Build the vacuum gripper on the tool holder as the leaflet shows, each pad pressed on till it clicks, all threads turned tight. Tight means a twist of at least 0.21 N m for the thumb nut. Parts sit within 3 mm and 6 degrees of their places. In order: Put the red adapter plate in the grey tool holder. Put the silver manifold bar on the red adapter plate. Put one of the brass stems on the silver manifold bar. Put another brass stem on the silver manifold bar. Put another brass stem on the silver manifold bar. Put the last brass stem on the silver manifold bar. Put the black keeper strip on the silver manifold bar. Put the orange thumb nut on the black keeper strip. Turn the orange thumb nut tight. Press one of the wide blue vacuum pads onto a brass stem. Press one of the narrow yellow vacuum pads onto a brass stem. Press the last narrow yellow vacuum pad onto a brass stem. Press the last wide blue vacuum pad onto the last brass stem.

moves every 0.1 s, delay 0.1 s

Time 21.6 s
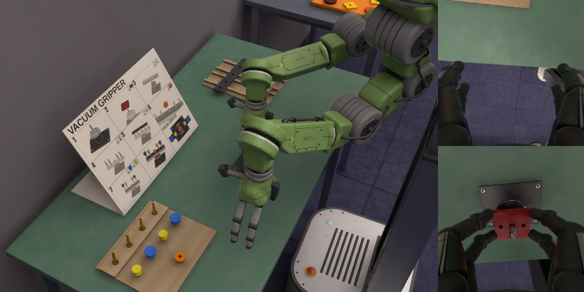C544 R525757516503600499552499585048t518469646i518532646m482534646r482471646e593685550 L519729428500600500543500590126t518574647i518426647m482426647r482574647e578691470

R502508501
hold
R501501500
hold
hold
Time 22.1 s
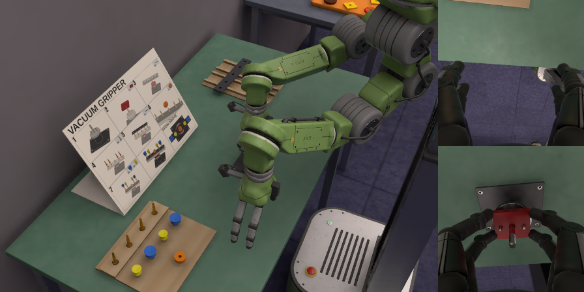C544 R525761516503600499552499585048t518469646i518532646m482534646r482471646e592686550 L519729428500600500543500590126t518574647i518426647m482426647r482574647e579691471

Rt500516496i500473492m500473492r500525492
Rt500505499i500490498m500490498r500509498
Rt500499500i500501500m500501500r500499500
Rt500499500i500501500m500501500r500499500
Rt500498500i500501500m500501500r500499500
Rt500498500i500501500m500501500r500498500
Rt500495500i500504500m500505500r500493500
Ri500505500r500492500
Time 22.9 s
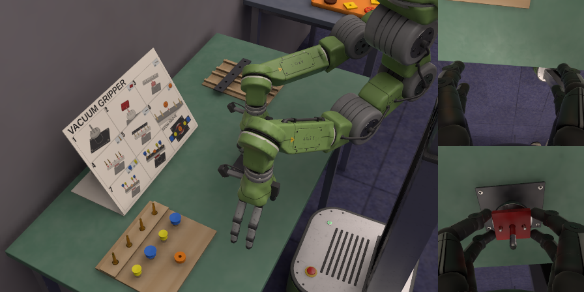C544 R525761516503600499552499585053t518466646i518535646m482537646r482468646e592686550 L519729428500600500543500590126t518574647i518426647m482426647r482574647e578691470

Ri500503500m500503500r500494500
Rm500499500r500498500
R502497501
R502489501
R501479501
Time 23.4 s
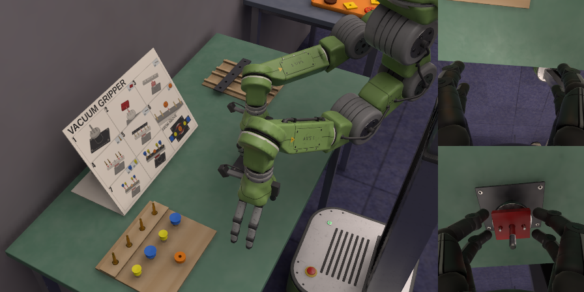C544 R526761516503600499552499585061t518462646i518539646m482540646r482461646e593686550 L519729428500600500543500590126t518574647i518426647m482426647r482574647e578691470

R501470501
R502466503500501500500
R504470512500506500500
R505479522500511500500
R507489529500514499500
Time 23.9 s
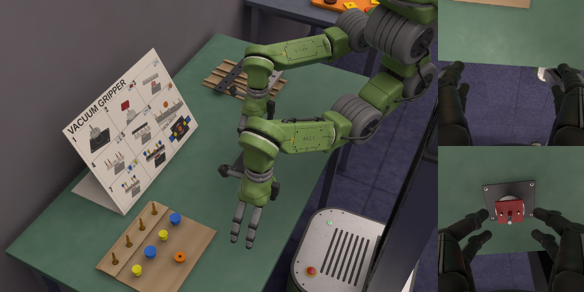C544 R526747517502600498553500585061t518462646i518539646m482540646r482461646e595682552 L519729428500600500543500590126t518574647i518426647m482426647r482574647e578691470

R508498534501517499500
R508503536501518500500
R508506535501518500500
R507507534501518500500e512504514
R507508535501518500500
